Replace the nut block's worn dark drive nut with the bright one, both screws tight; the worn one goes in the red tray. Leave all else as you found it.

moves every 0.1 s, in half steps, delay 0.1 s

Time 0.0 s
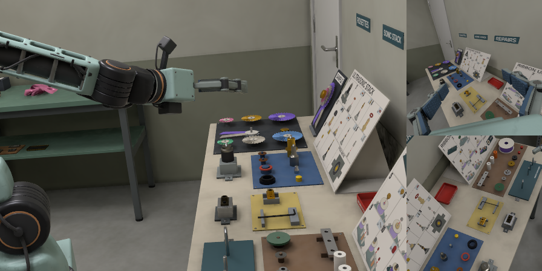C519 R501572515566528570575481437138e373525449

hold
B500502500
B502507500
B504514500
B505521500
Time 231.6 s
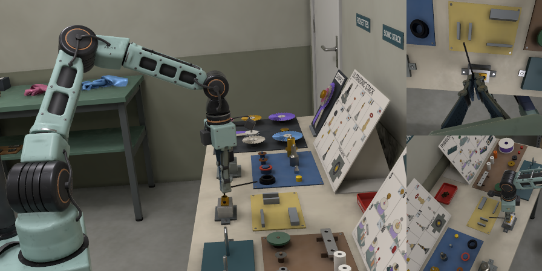C519 R500650568502600500525500403003e418549559

hold
R500500500501494502500
R500496500499488502500
R500494500500486500500
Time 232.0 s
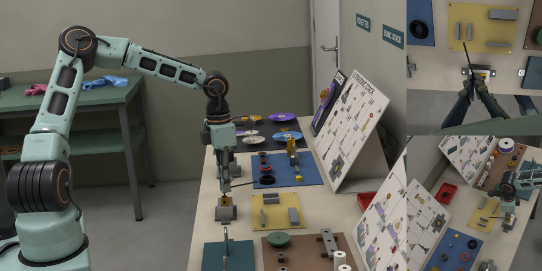C519 R501650568501600501527500404003e419549558

R498492499501480498500
R498494501500454500500
R499496504500422500500
R499498502500404500500e512478474
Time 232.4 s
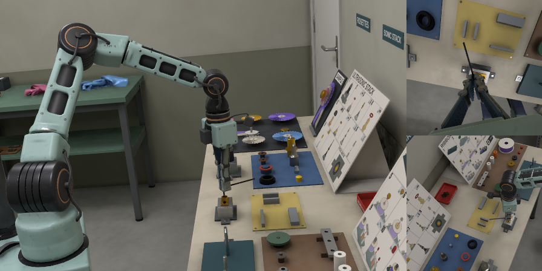C519 R500649569501600500554500416003e420545555

R498498501500398500500
R496500501500392500500
R496500501500394500500
R498500499500394500500
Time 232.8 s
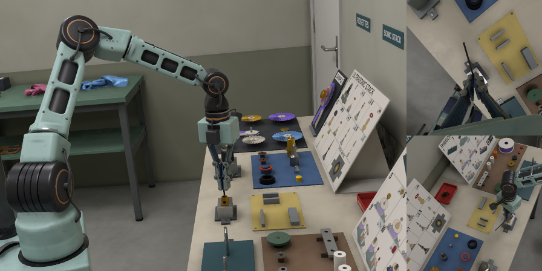C519 R500649569501600500595499468003e422542550

R496498501500392500500
R496498499502390501500e515482471
R497500497502394501500
R499500498500394500500
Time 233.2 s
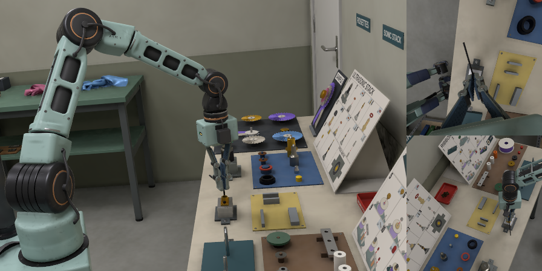C519 R499649569501600501588499547003e425537543

R497500497500394500500
R497500497500394500500
R499500496500392500500
R501500496500392500500
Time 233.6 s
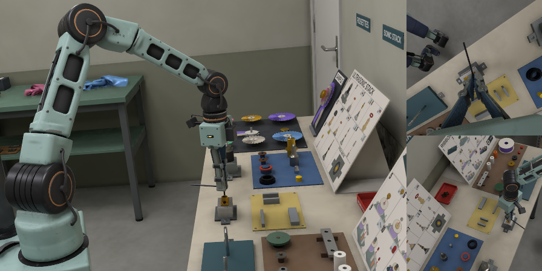C519 R498649568501600501518499598003e430533535

R501500496500392500500
R501500496500394500500
R503500497500392500500e513498485
R503500497500394500500
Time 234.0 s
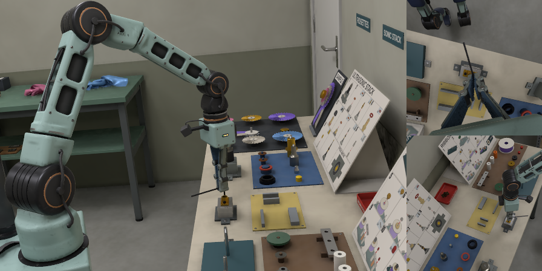C519 R498649567501600501449500586003e433532531

R502500499500398500500
R502500499500416500500
R502502499500440500500
R500502500500466500500
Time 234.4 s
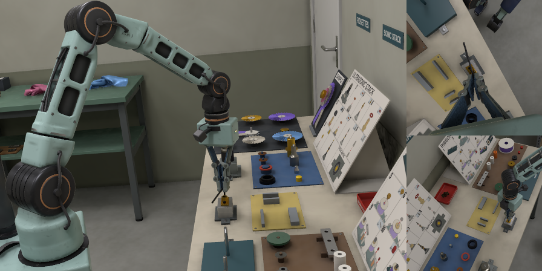C519 R499649567501600501404500529003e436532527

hold
R500500500
hold
hold
R500502500
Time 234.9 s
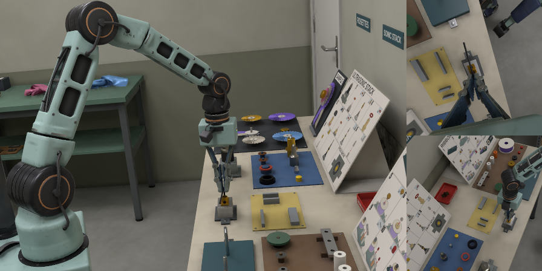C519 R499649567500600501401500515003e437532527

R501504498
R501506498
R500506500500504500500
R499506502498526499500
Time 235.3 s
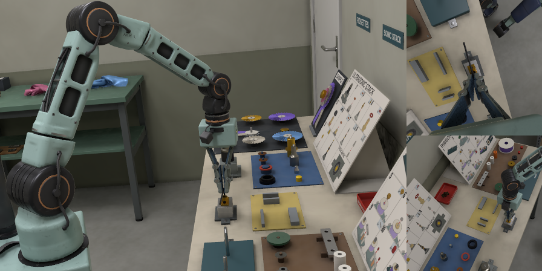C519 R499650567500600501401500516003e437532527

R498504501498554499500
R498502501500582500500
R498502501500604500500
R497502503500612500500
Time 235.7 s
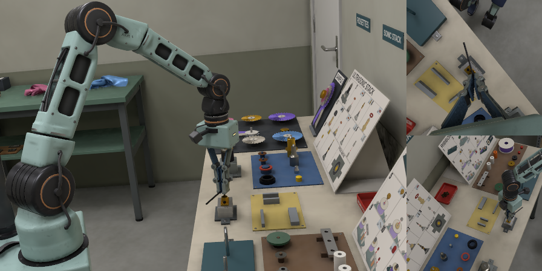C519 R499650567500600501419500558003e436532529

R499502504500614500500e479506529
R499502504500616500500
R501502504498616499500
R501502504498612499500
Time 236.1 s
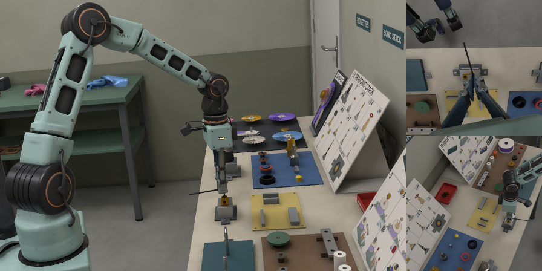C519 R498650568500600500492500600003e432534534

R501502502500610500500
R500500500500500500500
hold
hold
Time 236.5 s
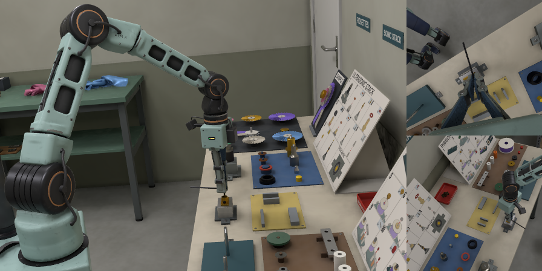C519 R498650568500600500523500597003e430535537

hold
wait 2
R500500500500504500500
R500498500500508500500
R500490500501504498500
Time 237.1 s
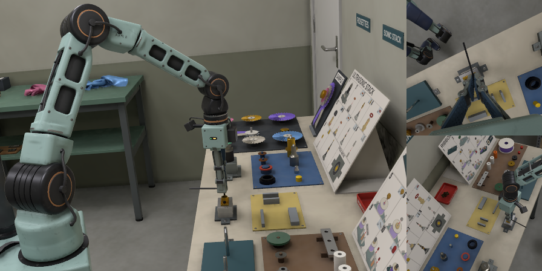C519 R498650568500600500524500597003e430535537

R498480499500498494500
R494478498499492483500
R490482497497486470500
R486494492492480458500
